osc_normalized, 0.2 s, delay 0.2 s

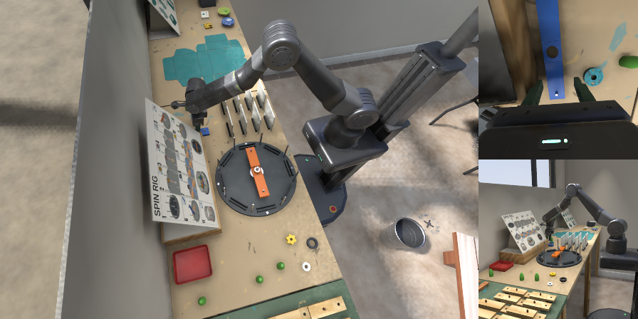R 664 -260 51, 14 -1 -99, -8 -100 0, 62. Base. Camera 692 405 917, -17 -45 -88, -95 31 2

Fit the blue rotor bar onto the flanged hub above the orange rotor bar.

[0.001, 0.000, -0.025, 0.000, 0.000, 0.000, -0.13, 0.000, 0.000, 0.000]
